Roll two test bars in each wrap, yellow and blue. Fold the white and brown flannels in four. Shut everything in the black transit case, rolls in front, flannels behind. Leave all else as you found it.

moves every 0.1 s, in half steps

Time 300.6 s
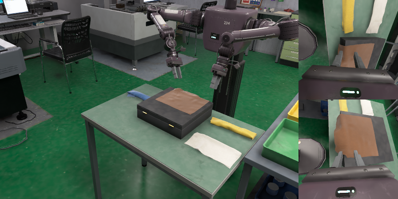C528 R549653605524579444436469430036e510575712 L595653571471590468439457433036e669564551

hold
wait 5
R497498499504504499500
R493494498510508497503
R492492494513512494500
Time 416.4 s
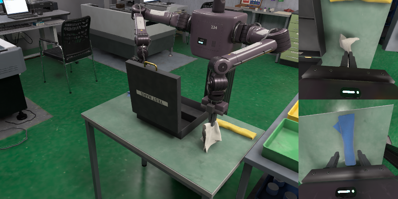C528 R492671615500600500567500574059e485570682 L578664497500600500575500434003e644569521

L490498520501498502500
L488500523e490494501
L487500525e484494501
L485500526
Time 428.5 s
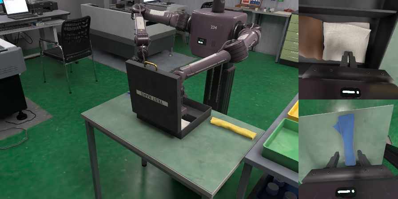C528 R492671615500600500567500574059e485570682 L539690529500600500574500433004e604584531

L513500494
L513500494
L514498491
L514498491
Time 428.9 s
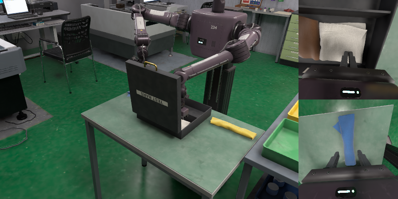C528 R492671615500600500567500574059e485570682 L541690527500600500574500433004e606584529

L515498493
L513498496
L509498495
L508498498
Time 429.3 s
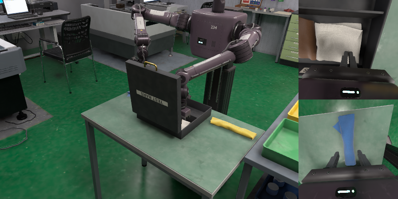C528 R492671615500600500567500574059e485570682 L543690526500600500574500433004e608584528

L506494500
L506490500
L505482503
L505476503
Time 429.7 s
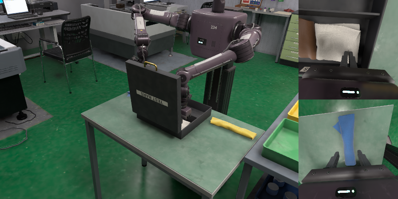C528 R492671615500600500567500574059e485570682 L544689526500600500574500433004e609583528

L505472503
L508470504
L512470505
L516468505500504500504
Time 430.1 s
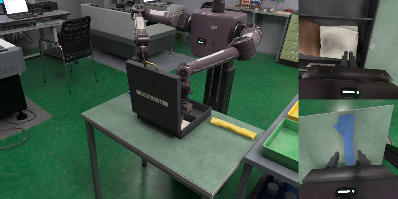C528 R492671615500600500567500574059e485570682 L545682526500600500574500433004e612579527

L524466509500506500500e517472494
L531464511500508500505e525472492
L533464510500510500500
L530468509500510500500
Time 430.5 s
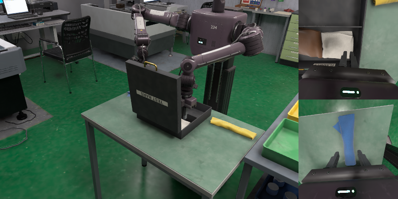C528 R492671615500600500567500574059e485570682 L551675528500600500570500428009e618574525

L525476507500506500500
L516484505502504499500
L509492503
hold
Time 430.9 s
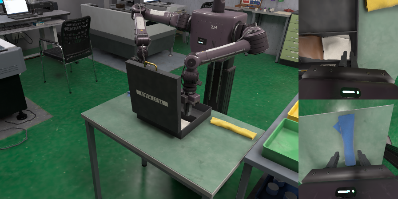C528 R492671615500600500567500574059e485570682 L554671529500600500567500426009e622572524

L503498501
hold
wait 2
L490508501498498501500
L480516502496496501500
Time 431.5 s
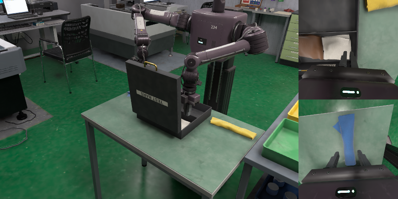C528 R493671615500600500567500574059e485570682 L553672529500600500568500426009e621572524

L474522504497494503500
L472524505499494503503
L472526503499492503503
L470526503497492503503
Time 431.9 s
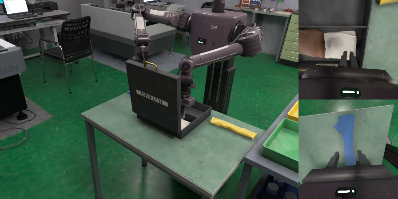C528 R492671615500600500567500574059e485570682 L547677530498600498571500430011e615576526

L472526503497494503496
L475526502499496503500
L483524499499496503500
L487522500e478512511
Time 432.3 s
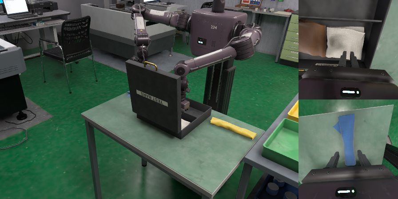C528 R492671615500600500567500574059e485570682 L541683530497600497574500433012e609580528

L493518498
L496518499
L497518499
L499518498
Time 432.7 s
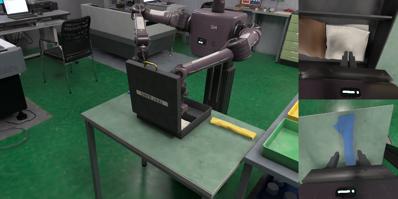C528 R492671615500600500567500574059e485570682 L539688530497600497574500433003e607582529

L499514498
L500512500
L500508500
L502506499
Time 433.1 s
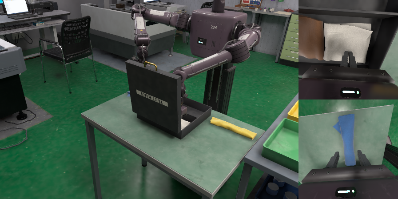C528 R492671615500600500567500574059e485570682 L538691530497600497574500433003e606584530

L502502499
hold
hold
L503500501
hold
hold
L502502499
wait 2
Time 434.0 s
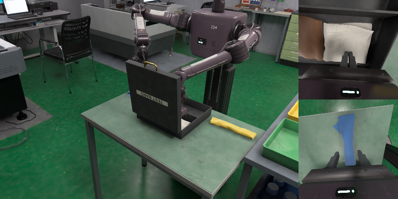C528 R492671616500600500567500574059e485570682 L538691530497600496574500433003e605585530

L504500501
L506500498
L508500498
L509500495
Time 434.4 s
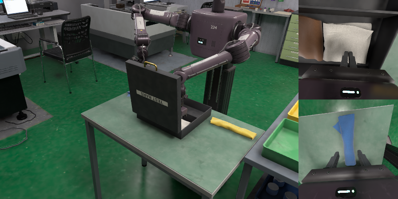C528 R492671615500600500567500574059e485570682 L539691529497600496574500433003e606585530

L513500494
L513500494
L513500494
L512500492
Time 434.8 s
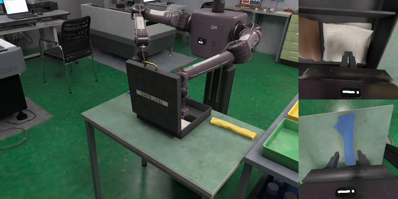C528 R492671615500600500567500574059e485570682 L541691528497600496574500433003e608585529

L512500492
L513500494
L513500494
L511500494
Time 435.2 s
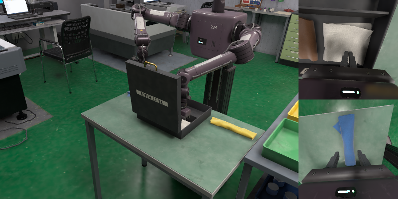C528 R492671615500600500567500574059e485570682 L543691526497600496574500433003e610585528

L507500496
L506500498
hold
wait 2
L501500502
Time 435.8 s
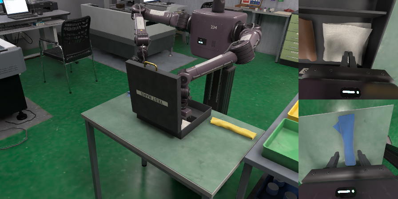C528 R492671615500600500567500574059e485570682 L543691526497600496574500433003e610584527

L497500505
L494500508
L492500509
L492500509e483500507
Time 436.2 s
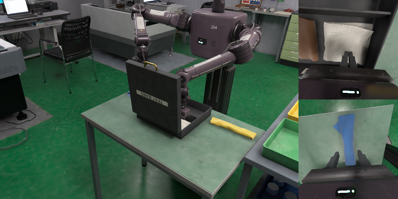C528 R492671615500600500567500574059e485570682 L542691527497600496574500433003e609585528

L492500509e483500507
L494500506e490502507
L497500505
L499502504
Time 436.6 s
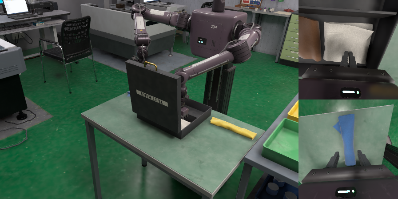C528 R492671615500600500567500574059e485569682 L540691528497600496574500433003e607584529

L499500503
hold
hold
L503494501
